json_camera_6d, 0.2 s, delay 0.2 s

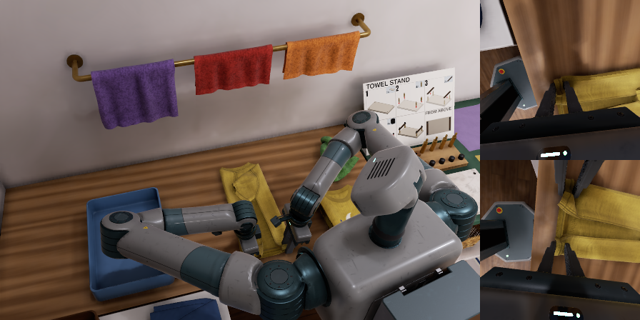R 159 288 1487, -12 65 75, -26 -75 60, 23. L 30 313 1465, 8 60 79, -26 -76 60, 23. Base. Camera 2099, 0 -68 -73
{"right": {"position": [0.159, 0.288, 1.487], "rotation": [-0.959, 0.121, -0.255, -0.256, -0.754, 0.605], "gripper": 0.023}, "left": {"position": [0.030, 0.313, 1.465], "rotation": [-0.963, 0.253, -0.092, -0.256, -0.757, 0.601], "gripper": 0.023}, "base": [0.000, 0.000, 0.000]}

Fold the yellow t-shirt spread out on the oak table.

{"right": {"position": [0.159, 0.290, 1.487], "rotation": [-0.959, 0.118, -0.257, -0.256, -0.749, 0.611], "gripper": 0.018}, "left": {"position": [0.030, 0.316, 1.465], "rotation": [-0.963, 0.254, -0.093, -0.256, -0.748, 0.612], "gripper": 0.018}, "base": [0.000, 0.000, 0.000]}
